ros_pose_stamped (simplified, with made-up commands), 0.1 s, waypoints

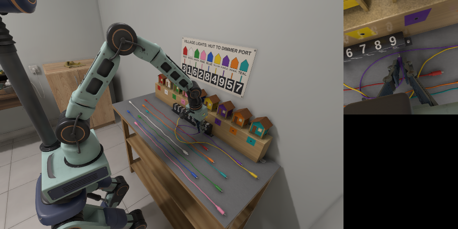R 604 -109 51, 34 1 -94, 6 -100 1, 11. Base. Camera 51 -600 598, 49 69 -53, 82 -57 2
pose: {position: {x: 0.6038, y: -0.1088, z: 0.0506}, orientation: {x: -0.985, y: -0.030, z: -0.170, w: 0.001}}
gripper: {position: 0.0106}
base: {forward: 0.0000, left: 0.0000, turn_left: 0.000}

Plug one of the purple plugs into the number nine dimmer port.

pose: {position: {x: 0.6090, y: -0.1050, z: 0.0544}, orientation: {x: -0.985, y: -0.038, z: -0.168, w: 0.001}}
gripper: {position: 0.0000}
base: {forward: 0.0003, left: 0.0005, turn_left: 0.000}
